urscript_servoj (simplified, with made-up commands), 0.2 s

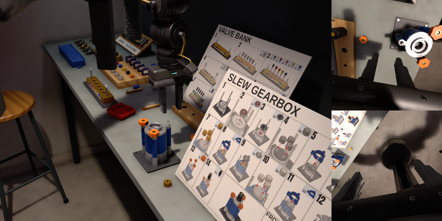R joints 141 6 -96 110 -68 47 -145, 366 -19 444, 0 0 -100, -25 -97 0, 110. L joints 109 56 -126 108 -67 3 -111, 470 421 132, 1 0 -100, -95 -32 -1, 35. Torso joints 783. Camera 385 -447 567, 7 89 -46, 100 -9 -1
right: servoj([2.4630, 0.1095, -1.6823, 1.9239, -1.1855, 0.8236, -2.5282])
right: rq_move(0)
left: servoj([1.8941, 0.9702, -2.2004, 1.8891, -1.1671, 0.0510, -1.9370])
left: rq_move(175)
set_torso([0.783])

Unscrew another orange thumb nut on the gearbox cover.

left: servoj([1.9402, 1.0182, -2.2085, 2.0970, -1.1997, 0.0085, -2.2808])
